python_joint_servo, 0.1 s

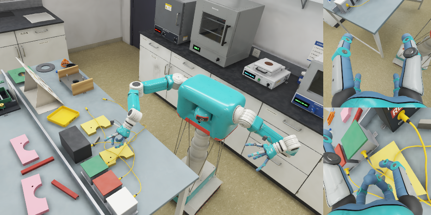R joints 82 43 -66 79 -130 69 61, 694 -197 105, 69 -4 -72, -72 4 -70, 67, tips 0 -98 105, 15 0 123, 0 -17 79, -15 0 123. L joints -26 57 70 127 -57 94 -89, 240 447 188, 51 -59 -62, -44 -80 41, 126, tips 0 73 123, 73 0 123, 0 -73 123, -73 0 123. Torso joints 370. Base. Camera 1316 645 1214, -61 -50 -61, -68 73 8
right.servo_j([1.436, 0.759, -1.157, 1.375, -2.269, 1.198, 1.058])
right.gripper.move(0.067)
right.move_thumb(0.000, -0.098, 0.105)
right.move_index(0.015, 0.000, 0.123)
right.move_middle(0.000, -0.017, 0.079)
right.move_ring(-0.015, 0.000, 0.123)
left.servo_j([-0.451, 0.995, 1.227, 2.216, -1.001, 1.645, -1.555])
left.gripper.move(0.126)
left.move_thumb(0.000, 0.073, 0.123)
left.move_index(0.073, 0.000, 0.123)
left.move_middle(0.000, -0.073, 0.123)
left.move_ring(-0.073, 0.000, 0.123)
torso.move(0.370)
base.move(0.000, 0.000, 0.000)

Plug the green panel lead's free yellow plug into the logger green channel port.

right.servo_j([1.411, 0.932, -1.156, 1.612, -2.252, 1.257, 1.150])
left.servo_j([-0.450, 1.003, 1.235, 2.214, -0.995, 1.646, -1.549])
torso.move(0.367)
